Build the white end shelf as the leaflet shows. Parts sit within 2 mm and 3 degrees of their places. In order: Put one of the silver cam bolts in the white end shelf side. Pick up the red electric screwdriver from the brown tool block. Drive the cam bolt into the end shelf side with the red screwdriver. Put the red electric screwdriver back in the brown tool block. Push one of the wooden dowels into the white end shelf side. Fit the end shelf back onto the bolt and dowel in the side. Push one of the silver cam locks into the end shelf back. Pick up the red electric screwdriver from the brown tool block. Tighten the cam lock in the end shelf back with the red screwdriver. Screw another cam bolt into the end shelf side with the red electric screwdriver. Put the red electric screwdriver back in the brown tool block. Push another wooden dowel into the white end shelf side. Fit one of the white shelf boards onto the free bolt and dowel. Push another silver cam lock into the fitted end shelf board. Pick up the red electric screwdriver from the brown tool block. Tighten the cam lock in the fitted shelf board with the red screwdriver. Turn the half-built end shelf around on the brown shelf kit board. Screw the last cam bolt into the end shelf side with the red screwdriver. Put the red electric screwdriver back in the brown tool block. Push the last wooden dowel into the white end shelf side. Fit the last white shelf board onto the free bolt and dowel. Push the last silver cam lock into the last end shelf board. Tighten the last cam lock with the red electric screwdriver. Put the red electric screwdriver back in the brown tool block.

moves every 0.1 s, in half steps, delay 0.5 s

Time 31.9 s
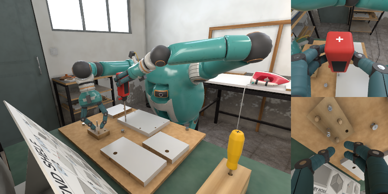C519 R447576392519597483596486526017t500482645i512517647m488516646e423530475 L474537418433550555564502577035t500526645i512473646m488474646e587503381

hold
hold
hold
hold
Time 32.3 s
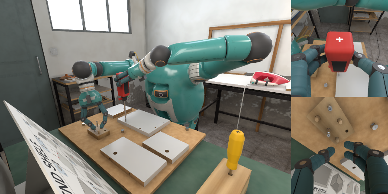C519 R447576392519597483596486526017t500482645i512517647m488516646e423530475 L474538418433550555564502577035t500526645i512473646m488474646e587503381

hold
hold
L500506500
L502496500500502498500
